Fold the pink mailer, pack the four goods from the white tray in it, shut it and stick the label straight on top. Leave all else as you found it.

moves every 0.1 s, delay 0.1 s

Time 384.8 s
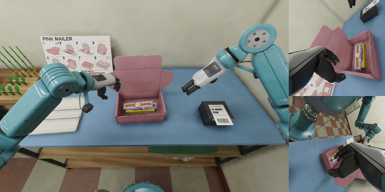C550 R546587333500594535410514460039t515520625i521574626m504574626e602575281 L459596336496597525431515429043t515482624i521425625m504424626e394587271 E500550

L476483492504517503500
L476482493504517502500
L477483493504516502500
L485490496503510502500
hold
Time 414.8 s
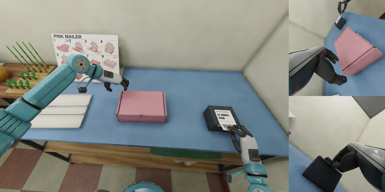C550 R592623306506546588503411546000t515542623i521552625m504552625e627569225 L462612357501597526401505486054t515488624i521419625m504419625e400578285 E500550

R499475494 Lt500490500i500505500m500507500
R500466492 Li500505500m500505500
R499459488 Lt500497500i500504500m500504500
R498453483 Li500502500m500501500
R486462492 Lt501492498i500506499m500503499
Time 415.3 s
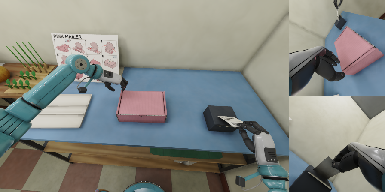C550 R592606302505547588503412547000t515542623i520551625m505552625e632554230 L462612357501597526401505486032t515477625i521430625m504430625e400578285 E500550

R468480511 Lt500499500i500501500m500500501
R456493523 Lt500494499i500504499m500502500
R452497526501499500500e487557488 Lt500503500i500498500m500500501
R451498527 Lt500502501
R450498528 Lt500503501m500499500
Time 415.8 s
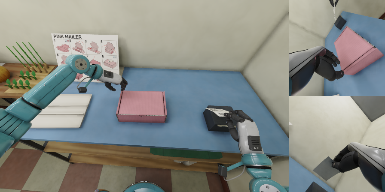C550 R572598310506547588503412547000t515542623i520552625m505552625e630562229 L462612357501597526401505486027t515473624i521432625m504431626e400578285 E500550

R450499528
R450499528500498500500
R450499528
R450499527
R449499527
